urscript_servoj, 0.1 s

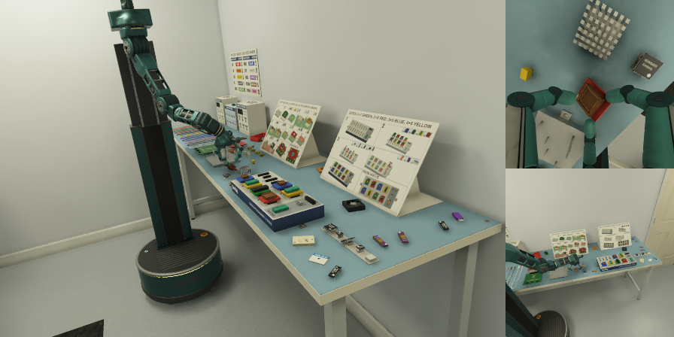R joints -25 27 55 46 -66 105, 480 283 41, -3 12 -99, -5 -99 -12, 51, tips 0 -31 138, 30 17 140, -31 18 141. Torso joints 833. Base. Camera 1936 -145 509, -89 33 -32, 38 92 -11
servoj([-0.4311, 0.4770, 0.9638, 0.8019, -1.1555, 1.8382])
rq_move(167)
set_thumb([0.000, -0.031, 0.138])
set_index([0.030, 0.017, 0.140])
set_middle([-0.031, 0.018, 0.141])
set_torso([0.833])
set_base([0.000, 0.000, 0.0000])

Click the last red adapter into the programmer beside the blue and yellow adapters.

servoj([-0.3904, 0.4549, 0.9642, 0.8848, -1.1617, 1.7658])
rq_move(193)
set_index([0.025, 0.014, 0.138])
set_middle([-0.026, 0.015, 0.139])
